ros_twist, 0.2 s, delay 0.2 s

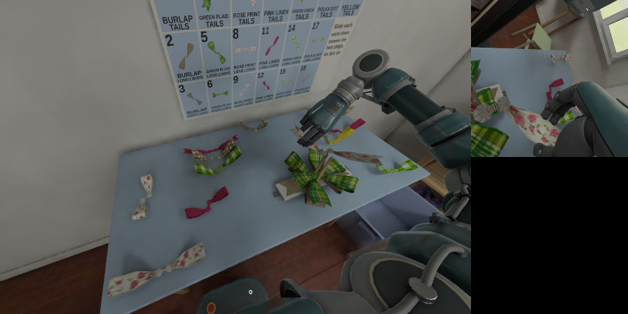R 427 -356 1060, 30 22 -93, -57 82 1, 32, tips 15 21 124, 24 68 125, 6 68 125, -10 42 56, -22 42 51. Base. Head -17 49. Camera 127 -29 1408, 63 -19 -75, -30 -96 0

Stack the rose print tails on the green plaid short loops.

twist: {linear: {x: 0.006, y: -0.044, z: -0.017}, angular: {x: -0.02, y: 0.00, z: 0.00}}
gripper: {position: 0.018}
thumb: {thumb_x: 0.000, thumb_y: 0.000, thumb_z: 0.000}
index: {index_x: 0.000, index_y: 0.000, index_z: 0.000}
middle: {middle_x: 0.000, middle_y: 0.000, middle_z: 0.000}
ring: {ring_x: 0.000, ring_y: 0.000, ring_z: 0.000}
little: {little_x: 0.000, little_y: 0.000, little_z: 0.000}
cmd_vel: {linear: {x: 0.000, y: 0.000}, angular: {z: 0.00}}
head: {pan: 0.00, tilt: 0.00}
